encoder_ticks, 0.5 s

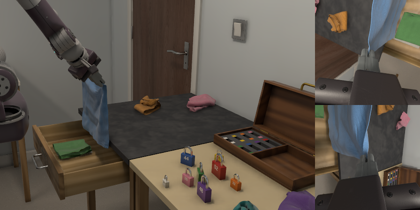R joints 3 -11 12 145 103 22 151, 385 -123 1048, 61 33 -72, 70 20 69, 2. L joints -20 -7 7 137 -34 18 -39, 384 110 1051, 50 0 -86, -86 0 -50, 2. Torso joints 676. Base. Camera -1 -1281 1363, 45 84 -31, 89 -46 2
2078,1922,2188,3693,3225,2297,3771,2,1816,1965,2126,3604,1658,2254,1600,2,676,0,0,2048

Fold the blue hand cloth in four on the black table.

2078,1922,2187,3693,3224,2297,3771,5,1816,1965,2125,3604,1658,2255,1599,0,676,0,0,2048
